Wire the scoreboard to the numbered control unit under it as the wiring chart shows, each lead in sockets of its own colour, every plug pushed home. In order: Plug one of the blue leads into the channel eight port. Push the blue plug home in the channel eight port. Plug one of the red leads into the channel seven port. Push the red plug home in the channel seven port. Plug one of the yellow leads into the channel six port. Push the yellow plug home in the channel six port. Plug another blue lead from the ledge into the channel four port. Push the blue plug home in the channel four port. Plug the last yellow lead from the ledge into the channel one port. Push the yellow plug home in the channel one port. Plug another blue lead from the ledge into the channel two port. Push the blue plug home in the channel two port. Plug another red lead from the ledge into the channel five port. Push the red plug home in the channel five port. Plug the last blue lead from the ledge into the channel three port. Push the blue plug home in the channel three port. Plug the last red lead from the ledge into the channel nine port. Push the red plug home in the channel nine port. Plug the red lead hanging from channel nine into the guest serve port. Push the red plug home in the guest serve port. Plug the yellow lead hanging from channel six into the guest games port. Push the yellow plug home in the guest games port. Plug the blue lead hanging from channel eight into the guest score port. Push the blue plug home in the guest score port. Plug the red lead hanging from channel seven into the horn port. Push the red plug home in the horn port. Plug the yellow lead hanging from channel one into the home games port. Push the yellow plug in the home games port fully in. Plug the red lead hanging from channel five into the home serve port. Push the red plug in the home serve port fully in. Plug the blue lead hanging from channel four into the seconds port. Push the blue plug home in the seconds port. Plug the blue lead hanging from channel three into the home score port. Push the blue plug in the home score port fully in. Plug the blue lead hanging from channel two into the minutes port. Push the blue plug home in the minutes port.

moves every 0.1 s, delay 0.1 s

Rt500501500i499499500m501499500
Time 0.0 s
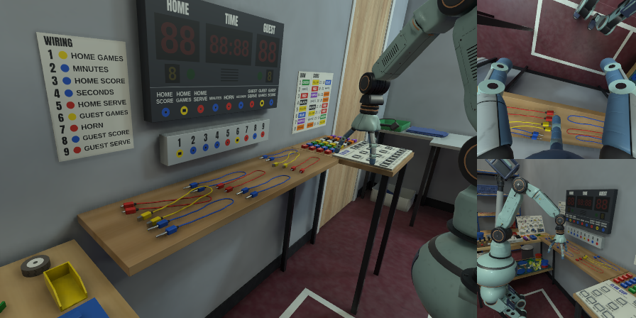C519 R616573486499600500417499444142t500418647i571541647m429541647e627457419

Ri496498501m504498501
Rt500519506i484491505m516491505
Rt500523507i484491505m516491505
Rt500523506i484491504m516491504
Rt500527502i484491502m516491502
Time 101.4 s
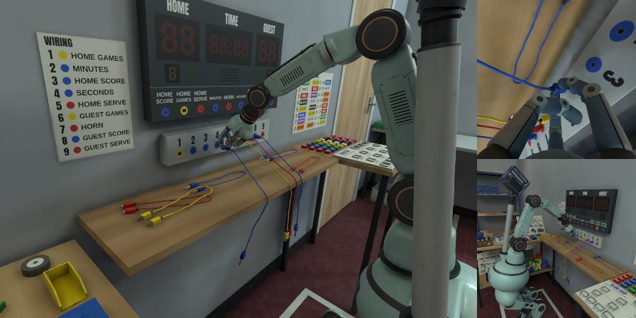C519 R493574489458581541442441556021t500528603i513504646m487505646e580483416

R497500502
hold
R500500501
hold
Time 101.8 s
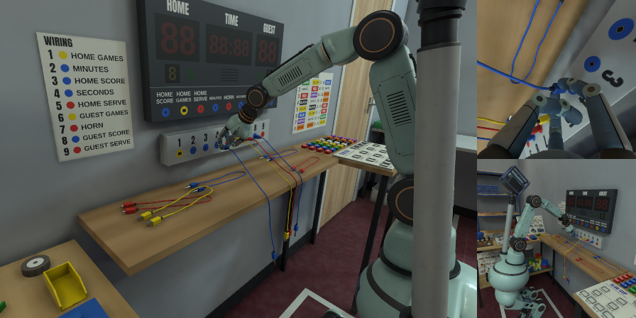C519 R491573489458581541442441556021t500528603i513504646m487505646e580483416

R500500500
hold
hold
hold
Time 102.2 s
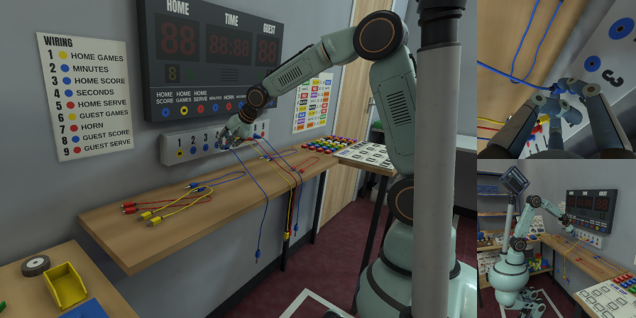C519 R491573490458581541442441556021t500528603i513503646m487505646e580484416

hold
hold
hold
hold
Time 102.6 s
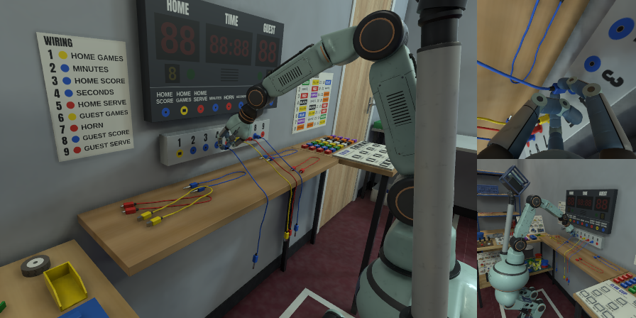C519 R491573490458581541442441556021t500528603i513503646m487505646e580484416

hold
hold
hold
R497500503
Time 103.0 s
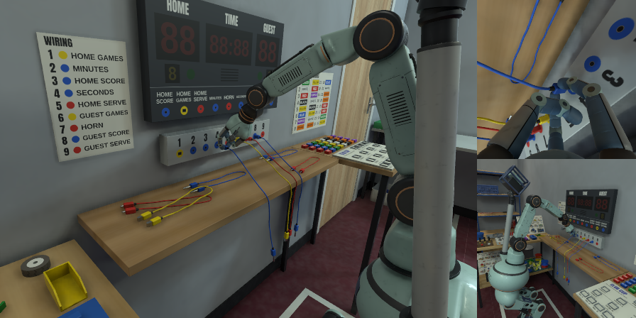C519 R491573490458581541442441556021t500528603i513503646m487505646e580484416

R493499506
R491499507
R491497507
R493499506
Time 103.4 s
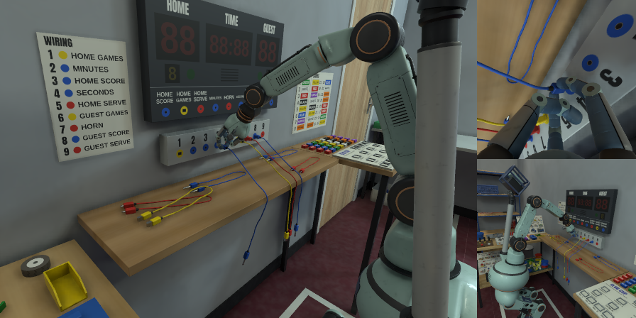C519 R490573491458581541442441556020t500528603i513501645m487502645e578484418

hold
hold
hold
hold
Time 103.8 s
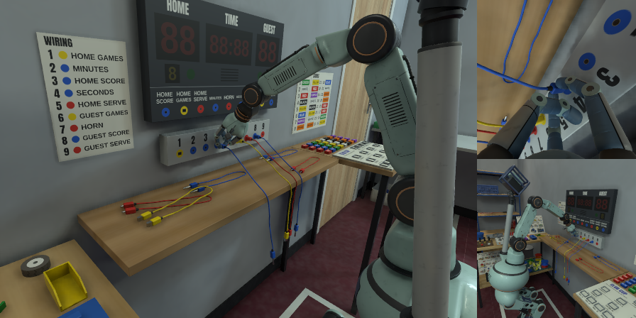C519 R488573492458581541442441556020t500528603i513500645m487501645e577485419

hold
hold
Ri506504499m494504499
hold
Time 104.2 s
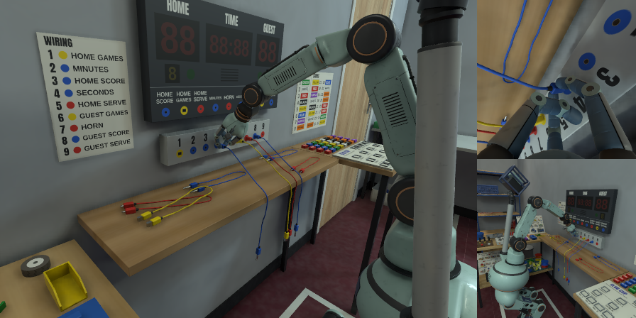C519 R488573492458581541442441556020t500528603i513500645m487501645e577485419

Rt500500497i506504499m494504499
Ri506504499m493504500
Ri508508502m493507502
Ri506508503m496507503
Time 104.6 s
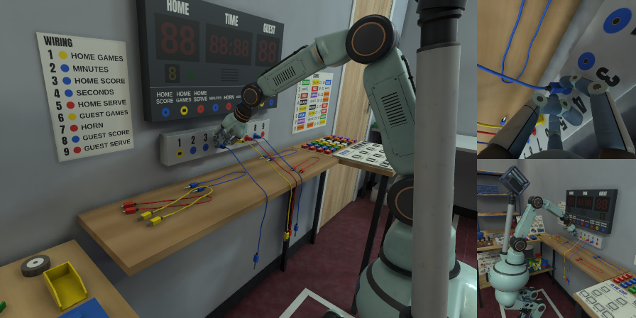C519 R488573493458581541442441556029t500528600i519504643m480505643e577485419

Ri503506503
Rt500500501i500503502
Ri499502501m501501501
Rt500500502m501501500
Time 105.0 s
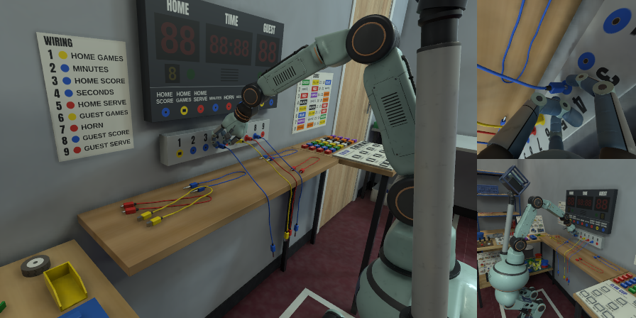C519 R488573493458581541442441556039t500528600i524512646m476512646e577485419

Rt500500502
hold
hold
hold
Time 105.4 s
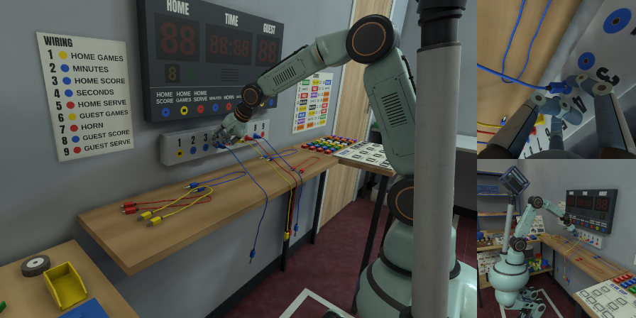C519 R488573493458581541442441556038t500528602i523513647m477513646e577485419

hold
hold
hold
hold
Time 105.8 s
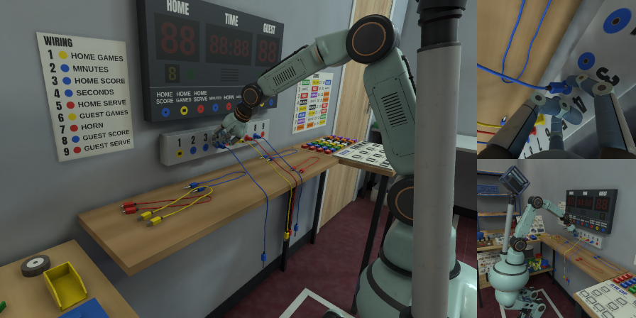C519 R488573493458581541442441556038t500528602i523513647m477513646e577485419

hold
hold
hold
hold
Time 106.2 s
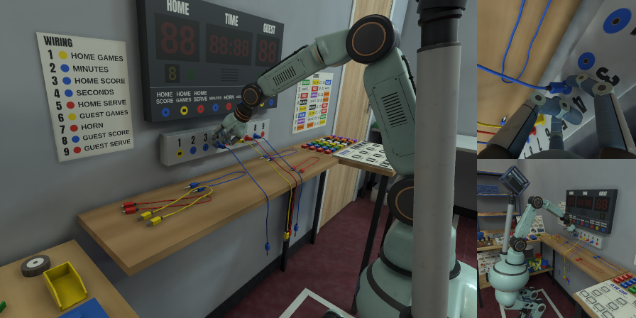C519 R488573493458581541442441556038t500528602i523513647m477513646e577485419

hold
R502500498499500499500
R505500496497499498500
R508500493496498496500
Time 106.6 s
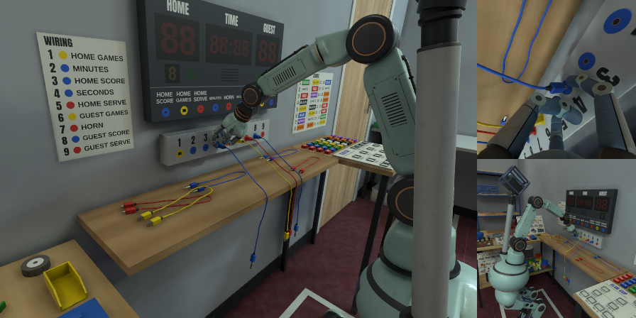C519 R488573492458581541442441556038t500528602i523513647m477513646e577485419

R510501492495498495500
R509501493495499495500
R506501495496499496500
hold
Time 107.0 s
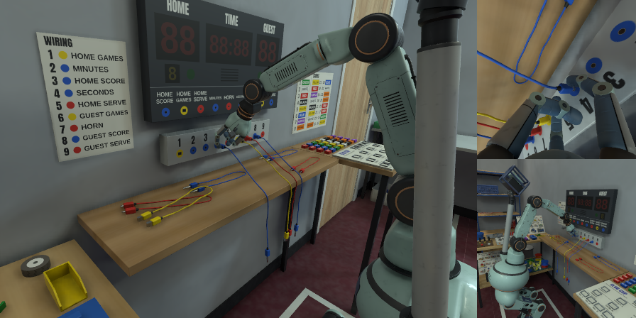C519 R492573489462586534437449558038t500528602i523513647m477513646e578485418

R501500499
hold
R500500500
hold
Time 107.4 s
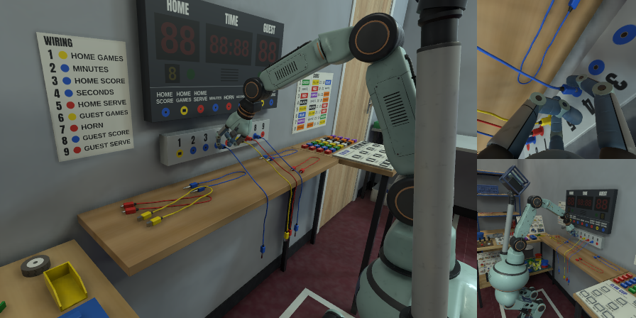C519 R493573488463587533436451559038t500528602i523513647m477513646e578484418

hold
hold
R500501500
hold
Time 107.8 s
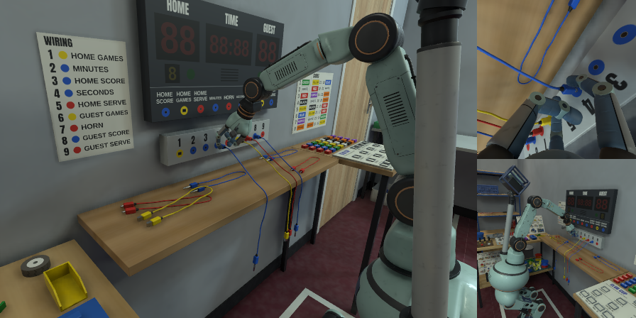C519 R493573488464587533436451559038t500528602i523513647m477513646e578484418

hold
hold
hold
hold
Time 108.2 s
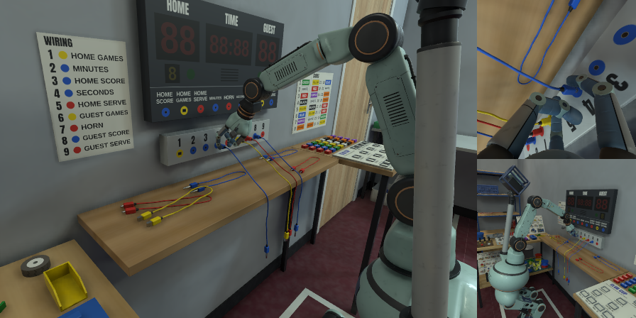C519 R493574488464587533436451559038t500528602i523513647m477513646e578485418

hold
Ri494496501m506496501
hold
Ri493496501m507496501
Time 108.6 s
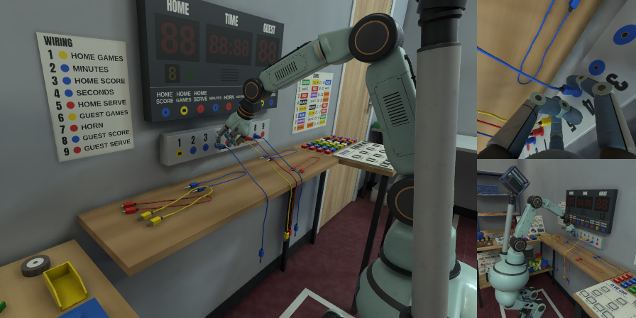C519 R493574488464587533436451559037t500528602i522513647m478513647e578485418

Ri492496500m507496500
Ri492495499m508496499
Ri491495498m509495498
Ri492496498m508496498
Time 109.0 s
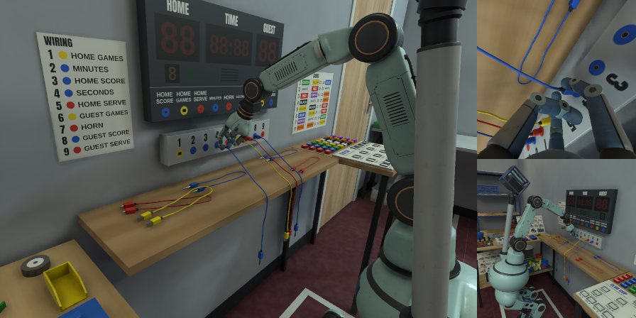C519 R493574488464587533436451559023t500528602i513508648m486507647e578485418

hold
Ri491496496m508496497
Ri488494494m511495496
Ri486494493m512495495
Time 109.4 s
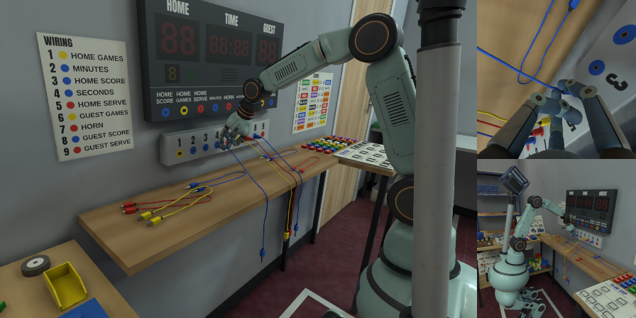C519 R493574488463587533436451559017t500528602i509505647m491505647e578485418

Ri485494491m513495493
Rt500500497i484496491m515495491
R500501500m515496491
hold
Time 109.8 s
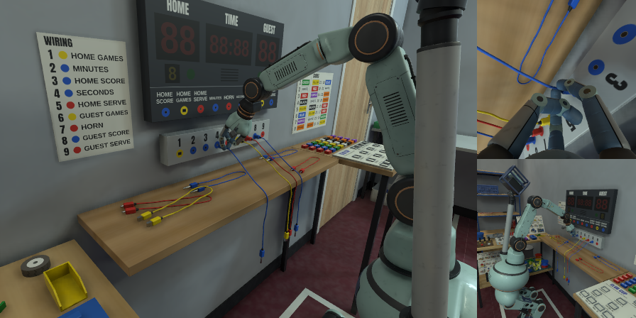C519 R492574489463587533436451559015t500528602i509503647m492503647e578485418

hold
R498501502
R494501505
R491500508
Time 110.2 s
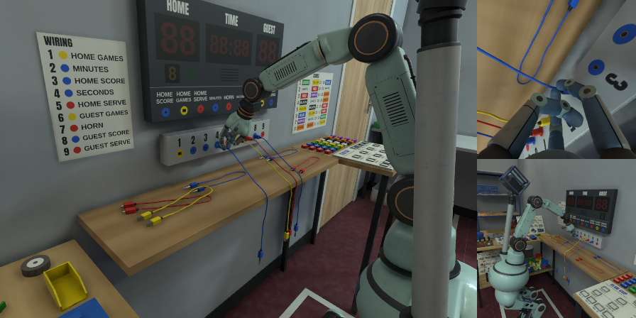C519 R492574489463587533436451559014t500528599i509502647m492502646e578485418

R490500510t500500502i494504499m505504499
R488500511t500500503i492509500m507510501
R486499512t500500502i493510501m505511502
R487500512t500500498i495511502m503512503
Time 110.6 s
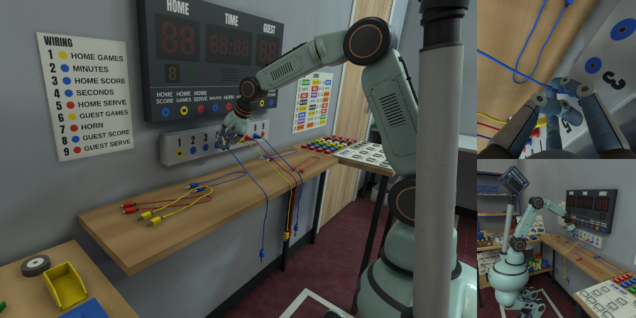C519 R490573491464588532435452559017t500528601i509494644m492494644e575487421

Rt500499497i494510501m503512502
Ri496511502m501513503
hold
hold
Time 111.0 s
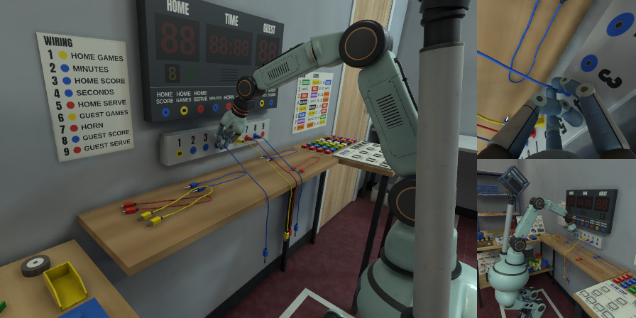C519 R488573492464588532435452559017t500527599i509494644m491494644e573488422

hold
hold
hold
Rt500501503i506504500m493504500
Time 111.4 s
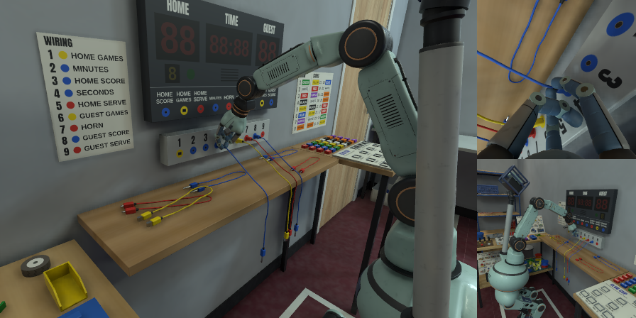C519 R488573493464588532435452559017t500527599i509494644m491494644e573488422

Rt500501502
Rt500500499i506505500
Ri504508500m496507500
Ri501513501m495506500
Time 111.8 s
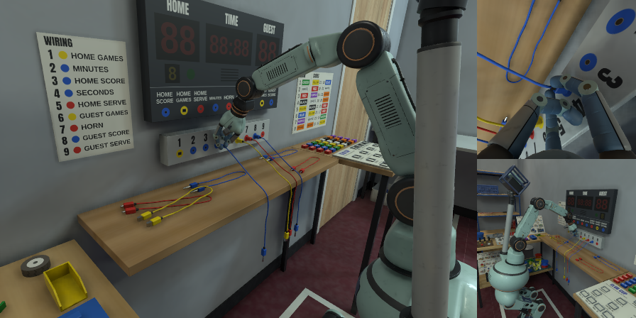C519 R487573494464588532435452559023t500528601i512490641m486496643e573488422

Ri503515503m491505502
Rt500500501i505516505m489505503
Ri511514506m492503502
R500499500t500501502i515507505
